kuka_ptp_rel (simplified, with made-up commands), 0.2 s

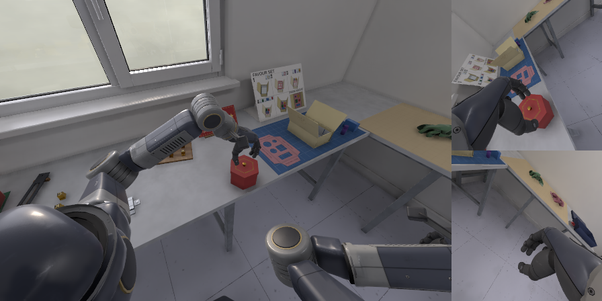R joints -36 59 78 119 -42 -84 -39, 439 -364 127, 2 -3 -100, 85 -53 4, 21, tips 15 29 124, 24 64 126, 7 65 126, -10 40 66, -22 39 59. L joints 46 72 -64 103 65 -81 15, 515 139 200, 3 -1 -100, -85 53 -3, 53, tips 15 -13 125, 24 -80 125, 7 -81 125, -10 -40 66, -22 -39 60. Torso joints 496. Base. Camera 110 34 604, 68 30 -67, 40 -92 0

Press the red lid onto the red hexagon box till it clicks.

END
